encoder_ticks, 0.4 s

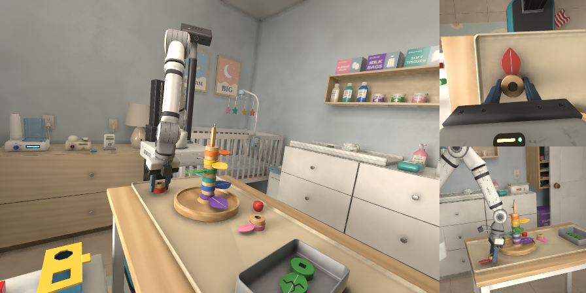R joints 27 37 123 -12 34 -18, 389 -191 25, -26 0 -97, -2 100 1, 45. Torso joints 487. Base. Camera 1093 -462 320, -78 60 -16, 59 80 10
2355,2468,3448,1916,2436,1845,45,487,0,0,2048

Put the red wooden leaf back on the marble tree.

2322,2350,3411,1959,2592,1828,35,487,0,0,2048
